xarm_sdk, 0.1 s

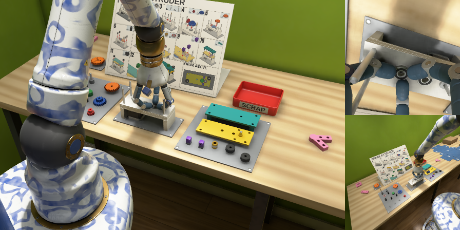R 456 -41 55, 1 0 -100, 33 94 0, 15, tips 0 -18 133, 14 8 132, -12 7 133. Base. Camera -343 -363 694, 75 25 -62, 31 -95 -1
arm.set_servo_cartesian([455.9, -41.3, 54.8, 180.0, 0.8, 160.9])
arm.set_gripper_position(92)
arm.move_thumb(0.0, -18.1, 132.6)
arm.move_index(13.5, 7.8, 132.2)
arm.move_middle(-11.5, 6.7, 132.8)
base.move(0.0, 0.0, 0.0)

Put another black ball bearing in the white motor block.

arm.set_servo_cartesian([455.9, -41.3, 54.0, 180.0, 0.8, 160.9])
arm.set_gripper_position(3)
arm.move_thumb(0.0, -10.6, 128.0)
arm.move_index(4.6, 2.3, 125.7)
arm.move_middle(-2.9, -0.2, 126.4)
base.move(0.2, 0.0, 0.0)
